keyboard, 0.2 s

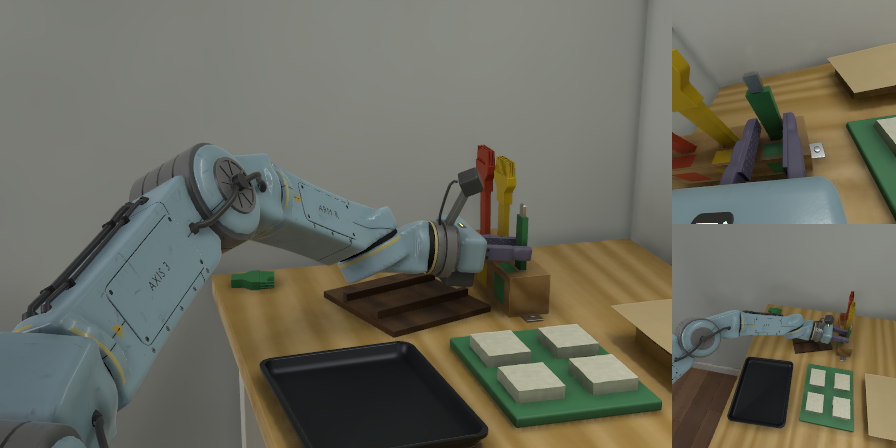R 220 452 1291, 97 13 22, 22 0 -98, 27. Camera 528, 0 31 95, 100 1 0

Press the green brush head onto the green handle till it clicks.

-
